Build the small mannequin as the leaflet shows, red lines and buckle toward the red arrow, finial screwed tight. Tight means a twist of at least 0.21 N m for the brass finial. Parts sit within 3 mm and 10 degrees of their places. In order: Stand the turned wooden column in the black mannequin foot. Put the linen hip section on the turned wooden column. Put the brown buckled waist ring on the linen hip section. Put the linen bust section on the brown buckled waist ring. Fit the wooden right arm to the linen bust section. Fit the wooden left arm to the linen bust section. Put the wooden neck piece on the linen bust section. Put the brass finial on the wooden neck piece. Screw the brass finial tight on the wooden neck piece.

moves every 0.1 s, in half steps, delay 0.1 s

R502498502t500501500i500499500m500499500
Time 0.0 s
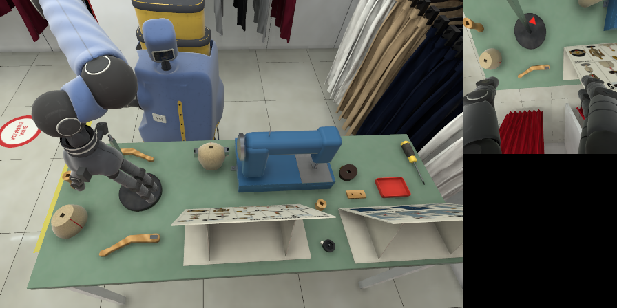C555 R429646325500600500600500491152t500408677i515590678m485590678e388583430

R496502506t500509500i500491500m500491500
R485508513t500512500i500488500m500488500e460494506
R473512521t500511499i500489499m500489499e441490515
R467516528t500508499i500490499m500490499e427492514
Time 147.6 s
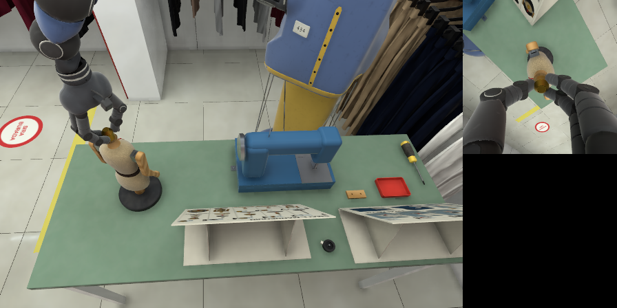C555 R418635362500600501436500423016t500480677i515519677m485519677e433543470

R504496498500564502500
R502498500500526502500
hold
R502496500
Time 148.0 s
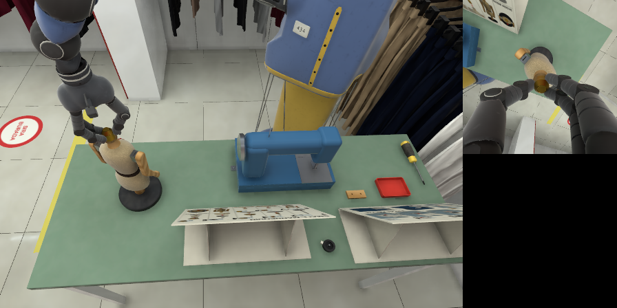C555 R419635362499600501408500461016t500480676i515519677m485519677e433543470

R502498500t500517493i500487495m500487495
Rt500508497i500494498m500494498e504498494
Rt500499500i500501500m500501500
R502498500500496500500t500498500i500502500m500502500e508496494
R502498500500494500500t500498500i500503500m500503500
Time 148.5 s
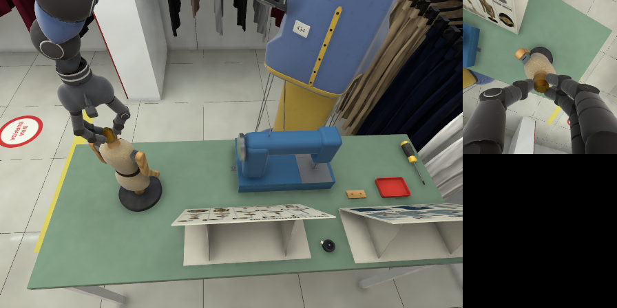C555 R419635362499600501408500460018t500479677i515520677m485520677e433542470

R504496500500490500500t500497500i500504500m500504500
R504496502500484500500t500495499i500505500m500505500
R502496502500458500500i500503500
R502496504500426500500t500497500e510486497
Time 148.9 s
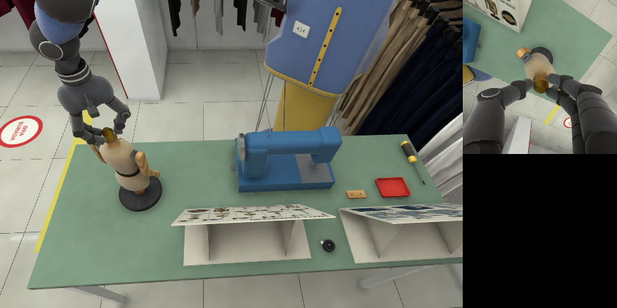C555 R418635362500600501412500453026t500475677i515524677m485524677e434541470

R502496504500410500500m500501501
R502496502500404500500
R502496502500404500500e518482493
R500498502500404500500
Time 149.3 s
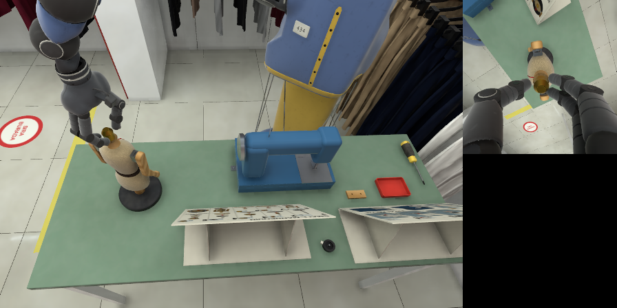C555 R418635362500600501450500414031t500472676i515525678m485526678e437537471

R500496500500404500500i500501501e522478491
R500496500500402500500
R502496500500402500500
R502496500500400502500e525478489
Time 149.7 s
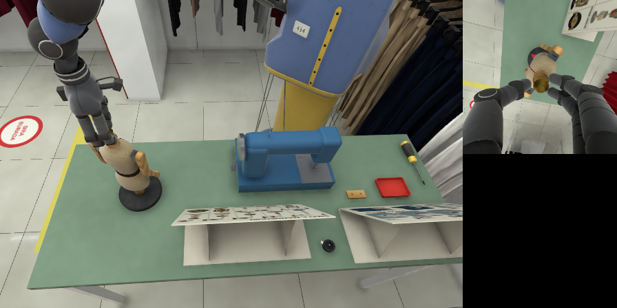C555 R418635362500600501531501405032t500472677i515526678m485526678e442531470

R502496500500400502500
R502496500500402500500e529478486
R502496500500406500500
R502496498500406500500e515490487
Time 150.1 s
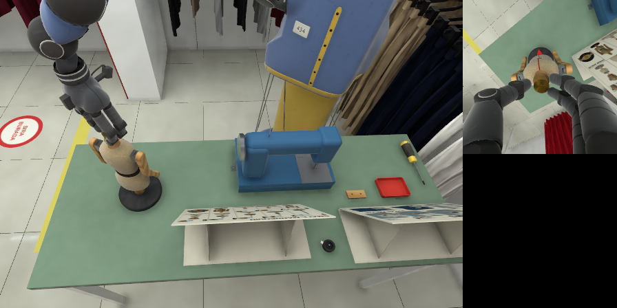C555 R417635362500600500588501453032t500472677i515527678m485526678e448524469

R502496498500408500500e503502488
R502498500502410500500e499508490
R504498500500408500500e497510490
R506496498500408500500e498508492
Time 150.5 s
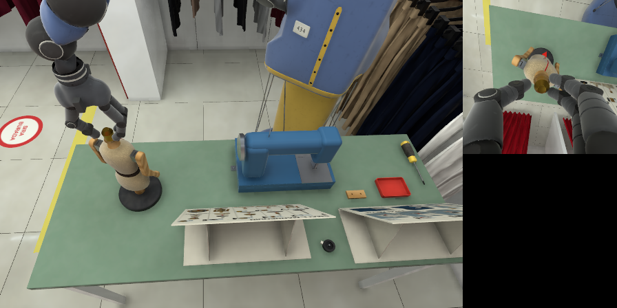C555 R417635362500600501597500523032t500472677i515526678m485526678e451522468

R506496500500408500500e499508490
R506496500500410500500e499508490
R504498500500410502500e497508490
R504498500500410502500e497508490
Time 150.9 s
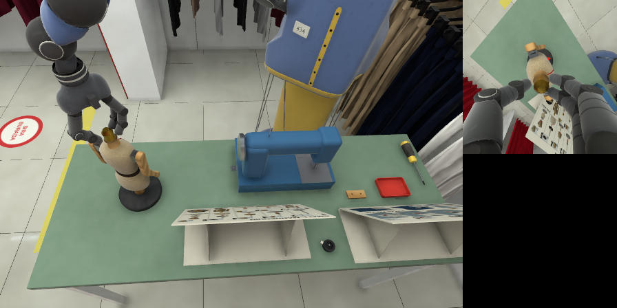C555 R417635361500600500559500581032t500472677i515526678m485526678e451522468

R506498500502410500500e498508492
R506496502502408500500e498506492
R506496502500408500500e498506494
R506496502500410500500e498508494
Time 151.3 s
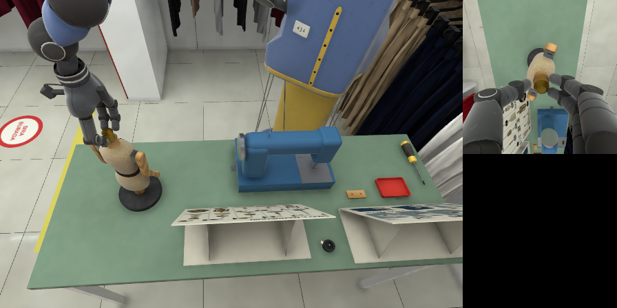C555 R418635361499600501492499600032t500472677i515526678m485526678e451522468

R504496502500408500500e498508492
R504496502502410500500e498506492
R504498504502408500500e498506492
R506498502500408500500e498506494
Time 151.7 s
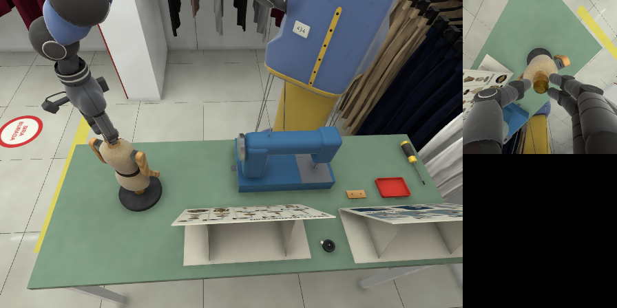C555 R418635361499600501430499571032t500472677i515526678m485526678e451522468

R504496502500410500500e498508494
R504496504502424500500e498508492
R504498502500460500500
R504498500500490500500
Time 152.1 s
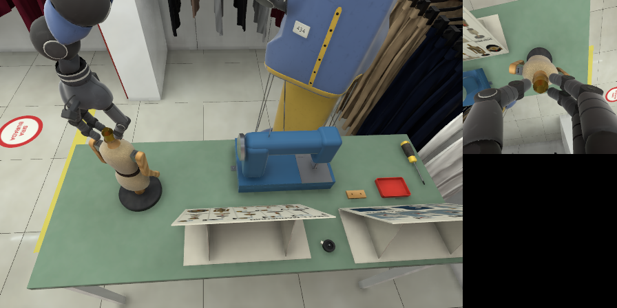C555 R418635362499600501401499512032t500472677i515526678m485526678e451522469

hold
hold
R504496502t500507500i500494500m500494500
R504496502500502500500t500510500e488516495
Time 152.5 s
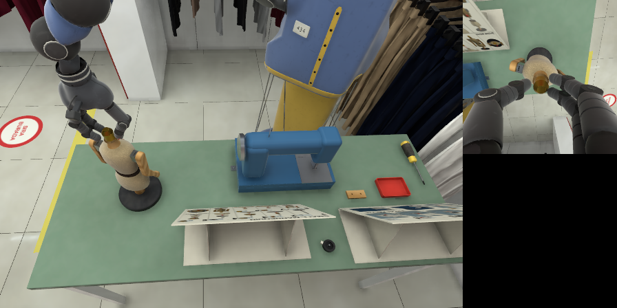C555 R418635362499600500400499508032t500472677i515526678m485526678e451522469

R504496502500504500500t500505500i500494500m500494500e486518495
R502498502500504500500t500502500i500494500m500494500
R502496500500506500500t500509496i500493497m500493497
R504496500500514500500t500519492i500487494m500487494
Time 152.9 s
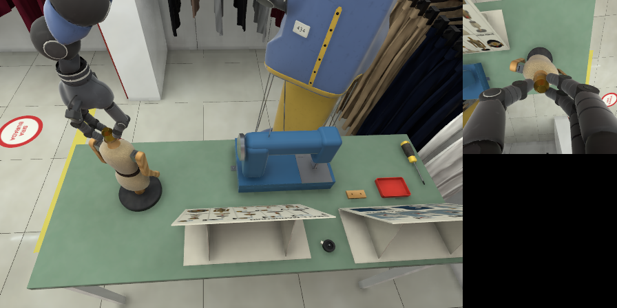C555 R419635362500600500400499510020t500478677i515521679m485521679e449523469

R504496500500548500500t500523490i500484493m500484493
R502494498500584500500t500521491i500485494m500485494
R502494498498600500500t500522490i500484494m500484494
R502494498498600502500
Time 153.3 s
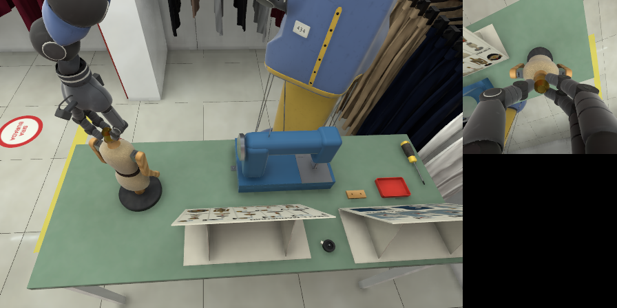C555 R419636362500600501411500545016t500480676i515519678m485519677e446527469

R500494500500600502500
R500494500500600500500
R500494500500600500500e482532491
R500494502500600500500
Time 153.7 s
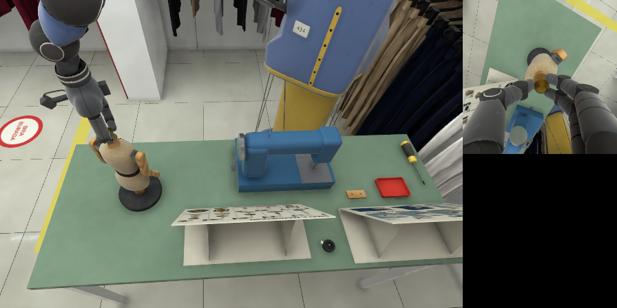C555 R418636361500600500468499595016t500480676i515519678m485519678e440534470

R502494502500598502500t500521491i500485494m500485494
R502494502500594502500
R502494502498594500500e488524493
R502494502498594500500
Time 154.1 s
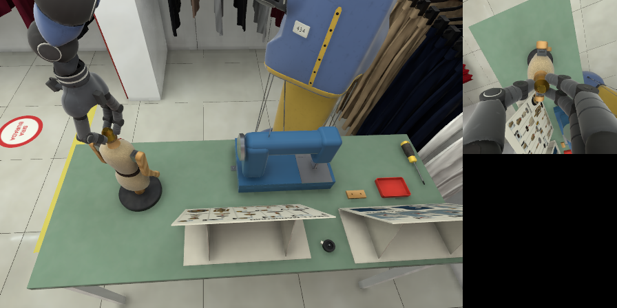C555 R418636361500600501542499591016t500480676i515519678m485519677e436539469

R502494504500596500500
R502494504500594500500e493518490
R502494504500590502500e500506492
R504494504500590502500e502504492
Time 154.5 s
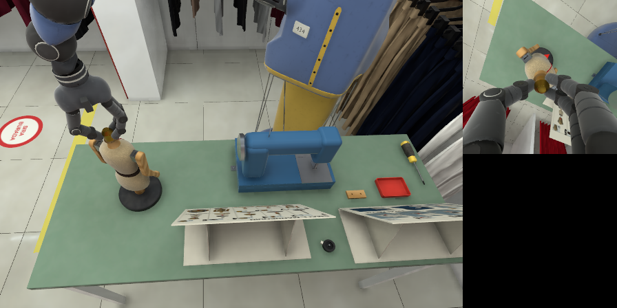C555 R417636361500600500592500540016t500480676i515519678m485519678e433543470

R504494504500590500500e500506494
R504494504500590500500e500506494
R504494504500590502500e502504494
R506494502500592502500e502504494
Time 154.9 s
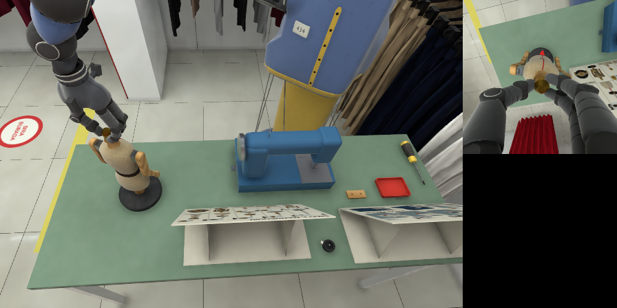C555 R417636362500600501596500472016t500480676i515519678m485519677e433543470

R506494502498592500500e500506494
R506494502498590500500e500506494
R506494502500590500500e502506492
R506494502500590500500e502504492
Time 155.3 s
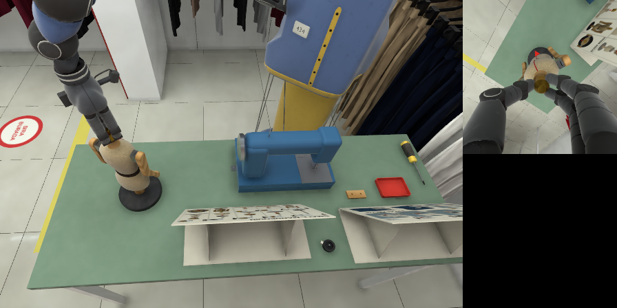C555 R417636362500600500561500421016t500480676i515519678m485519677e433543471

R506494500500590502500e502504494
R506494500500592502500e500508492
R506494500500592500500e500508492
R506494500498592500500e502502494
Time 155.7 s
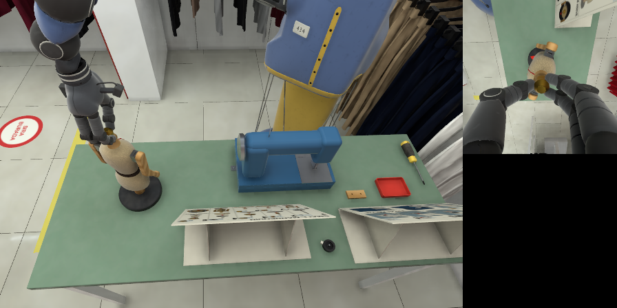C555 R418636363499600501487501401016t500480676i515519677m485519677e433543471

R506494500498590500500e500504494
R504494498500590500500e501506490
R504494498500586500500e501506490
R504496500500556502500
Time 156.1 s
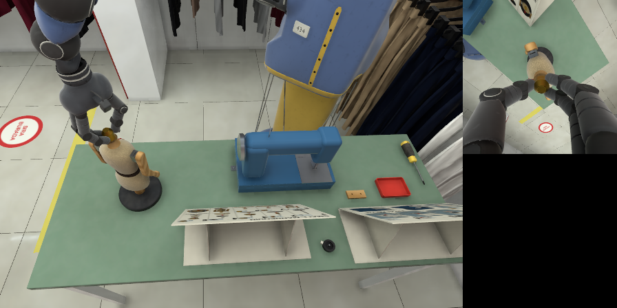C555 R418636362500600501426500433016t500480676i515519677m485519677e433543470

hold
R502494500500502500500
hold
Rt500516493i500488496m500488496
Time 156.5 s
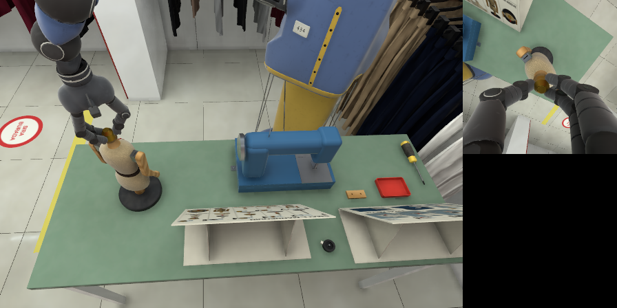C555 R419636362500600501412500453016t500480676i515519677m485519677e433543470

Rt500506498i500496499m500496499e506496496
R504494500500498500500t500499500i500501500m500501500
R504496500500496500500t500498500i500502500m500502500e508496496
R502496500500494500500t500497500i500503500m500503500
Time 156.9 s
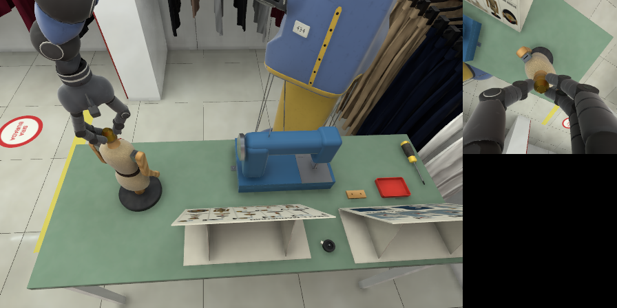C555 R419636362500600501412500453018t500479676i515520678m485520678e433542470

R504496502500488502500t500497500i500504500m500504500
R504496502500480502500t500496500i500505500m500505500
R502496502500452500500i500503500
R500496502500422498500i500502500e510488495
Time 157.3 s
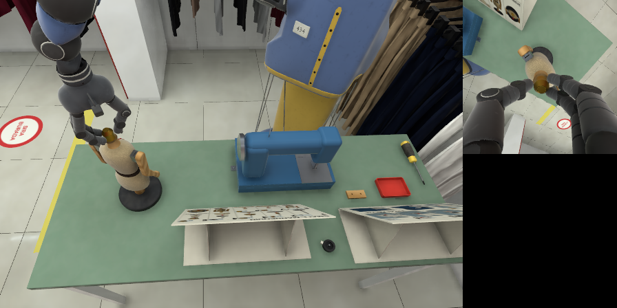C555 R419636362499600501417500445026t500475677i515524678m485524678e435541470

R502498502500408500500
R502496502500402500500
R502496502500402500500e518480493
R500496502500402500500
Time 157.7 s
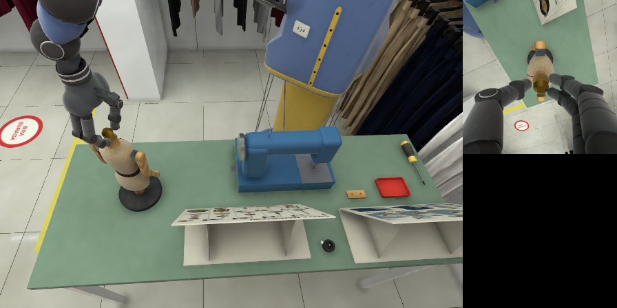C555 R418636362500600501469500405030t500473677i515526678m485526678e437537471

R502496502500400500500e522478491
R500496500500402500500
R500496500500404500500
R502496500500402500500e527478489
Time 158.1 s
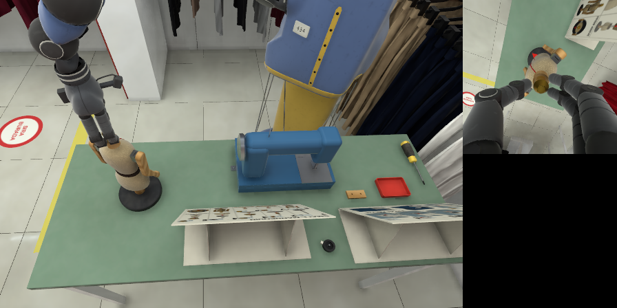C555 R418636362500600501535500406030t500473677i515526678m485526678e442530470

R502498500500400500500
R504496500500400500500
R502496498500398502500
R502496498500402502500e515490487
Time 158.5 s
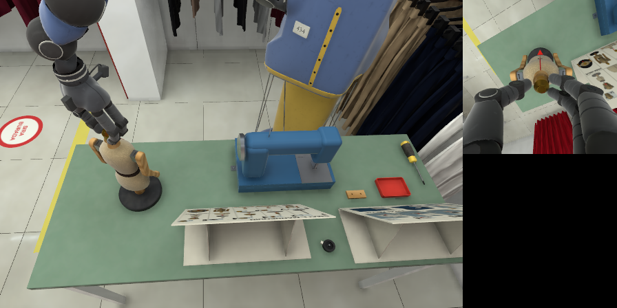C555 R417636362500600501594500466030t500473677i515526678m485526678e448525469

R504496498500406500500e503502490
R504498500500406500500e498508492
R504498500500406500500e498508492
R504496500500406500500e499506490
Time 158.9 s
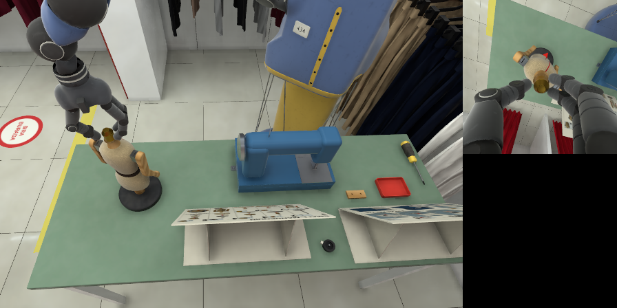C555 R417636362500600501592500538030t500473677i515526678m485526678e450523469

R506496500500406500500e499508490
R506496500500406500500e497508490
R506496500500406500500e497508490
R504496500500408500500e497508490
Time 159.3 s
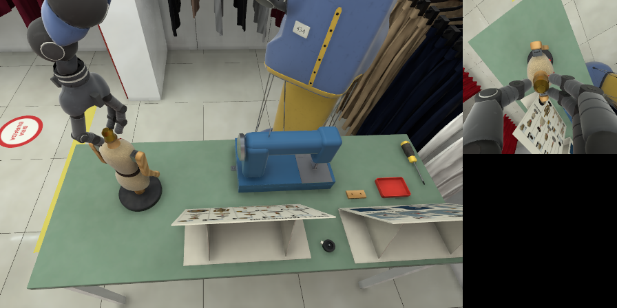C555 R418636361500600500542500591030t500473677i515526678m485526678e451522468

R504498502500408500500e497508490
R506496502500406500500e498506492
R506496502500406500500e498508492
R506496502500406500500e498508492
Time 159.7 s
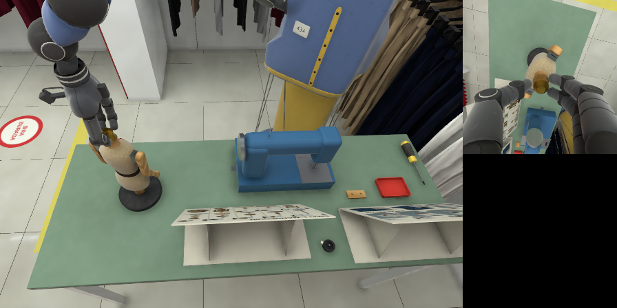C555 R418636361500600500472500596030t500473677i515526678m485526678e451522468

R506498502500406500500e498508492
R504496502500406500500e498506492
R504496504500406500500e498506494
R504498504500408500500e498506494
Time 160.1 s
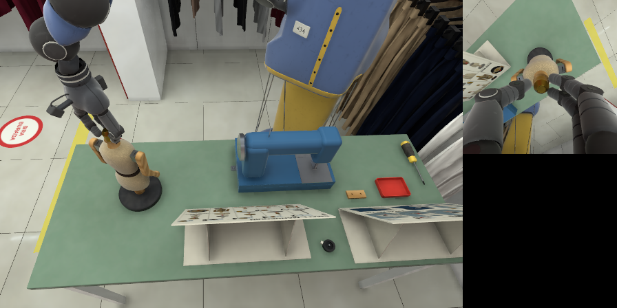C555 R418635361500600500415500553030t500473677i515526678m485526678e451522469

R504498504500436500500e498508492
R504496502500472500500
hold
hold
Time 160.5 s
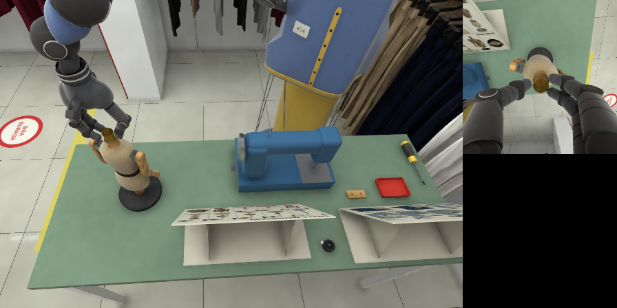C555 R418636362500600500400500508030t500473677i515526678m485526678e451522469

R504496500500502502500t500505500i500495500m500495500e491514488
Re489518489
R502498500500504502500t500505500
R504498500500506500500t500505500i500495500m500495500
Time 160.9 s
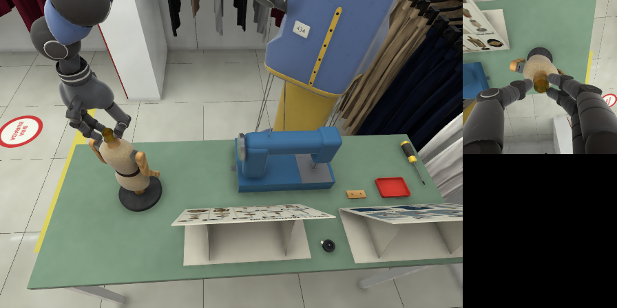C555 R419635362499600500400499508024t500476677i515523678m485523678e450522469

R504496500500506500500t500500499i500495500m500495500
R502496500500512500500t500504498i500497499m500497499
R502498500500548500500t500514494i500491496m500490496
R504498498500586502500t500524490i500485493m500484493
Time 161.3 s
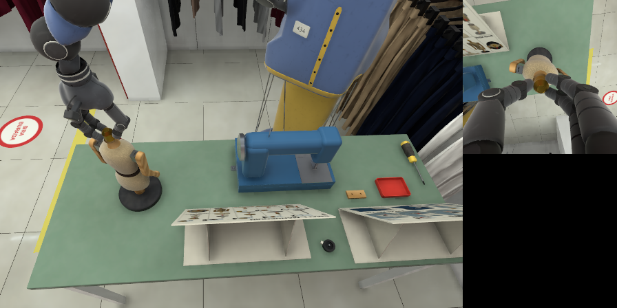C555 R418635362499600500401499515020t500477676i515519678m485520679e449523469

R502496498498600502500t500526489i500482493m500481492
R502496500498598500500t500525489i500482493m500480492
R502496500498600500500
R502496500500602500500t500523489m500481492
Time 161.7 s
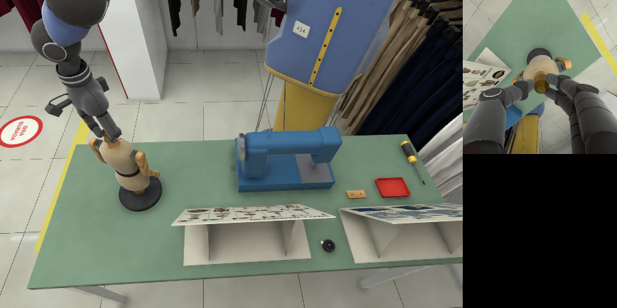C555 R418636361499600500434499575016t500481676i515518677m485520678e443530469

R502496500500602500500
R502496500498598500500
R502496502498600502500
R502496502500600502500e487526491
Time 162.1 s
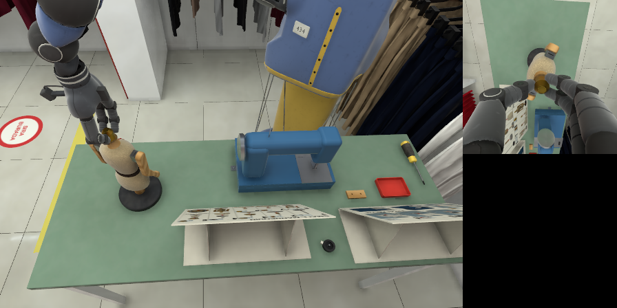C555 R418636361499600500506500600016t500481676i515518677m485520677e438537470

R502496500500598500500
R504496502498596500500
R504496502498596500500e486524497
R502496502498594502500
